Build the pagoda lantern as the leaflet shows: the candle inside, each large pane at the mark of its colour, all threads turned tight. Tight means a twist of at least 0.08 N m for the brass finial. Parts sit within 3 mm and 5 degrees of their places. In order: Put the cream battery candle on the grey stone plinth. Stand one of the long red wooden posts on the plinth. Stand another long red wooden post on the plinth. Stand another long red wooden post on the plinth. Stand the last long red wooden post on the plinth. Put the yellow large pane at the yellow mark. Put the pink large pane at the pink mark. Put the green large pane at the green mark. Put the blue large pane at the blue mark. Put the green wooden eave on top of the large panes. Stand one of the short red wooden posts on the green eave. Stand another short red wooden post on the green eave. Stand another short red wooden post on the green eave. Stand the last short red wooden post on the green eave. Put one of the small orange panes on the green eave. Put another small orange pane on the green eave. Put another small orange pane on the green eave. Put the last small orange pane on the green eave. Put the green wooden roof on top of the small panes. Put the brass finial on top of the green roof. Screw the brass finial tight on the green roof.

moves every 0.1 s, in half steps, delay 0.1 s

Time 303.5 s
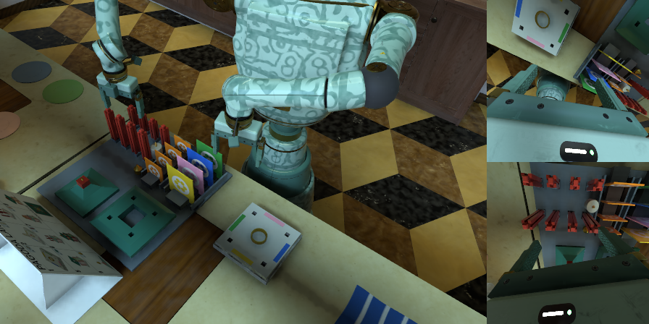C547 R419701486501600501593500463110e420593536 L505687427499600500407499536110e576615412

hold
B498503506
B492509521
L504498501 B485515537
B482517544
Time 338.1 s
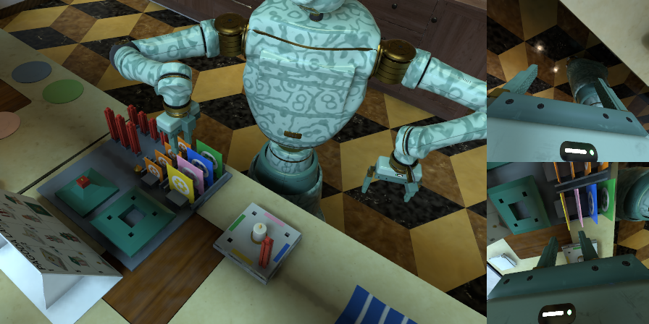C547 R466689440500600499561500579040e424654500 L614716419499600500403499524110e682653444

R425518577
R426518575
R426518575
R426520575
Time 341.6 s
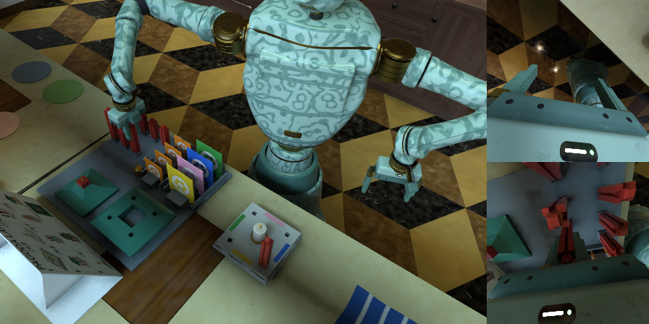C547 R421727484501600501561499579022e429639549 L614716419499600500403499524110e682652444

R502460501
R507436497
R516420491
R531414480
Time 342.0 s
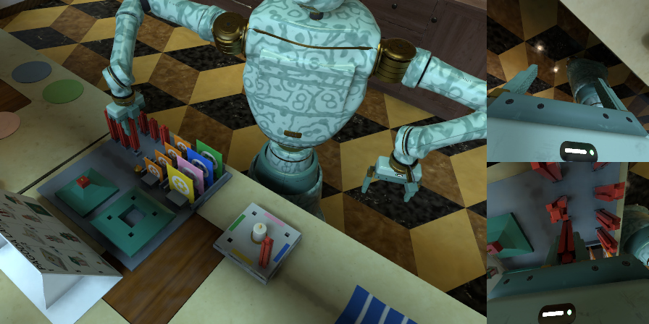C547 R422719484500600500561500579022e430637551 L614716419499600500403499524110e682652444

R549416468e497498491
R566426458e487510474
R577438449e478518455
R585452444e471528436
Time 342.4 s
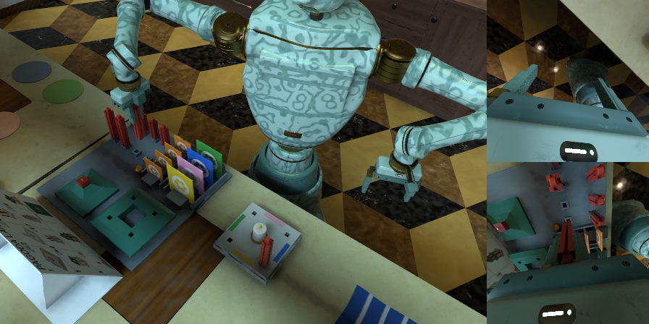C547 R433700476500600500561500579022e429637547 L614716419499600500403499524110e682652444

R589464442
R593470440
R593478440
R594484439
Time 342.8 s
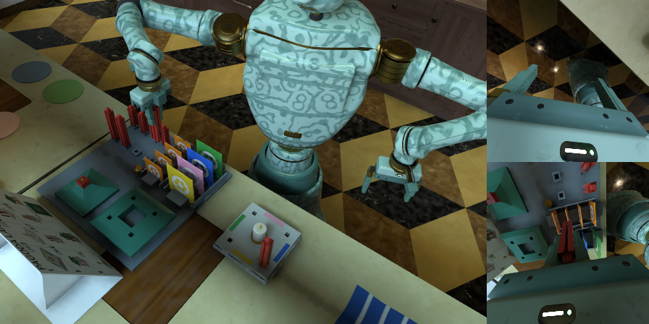C547 R451692464500600500561500579022e423648527 L614716419499600500403499524110e682652444

R594488439e501556362
R595492437
R594494439
R594500439e533502379
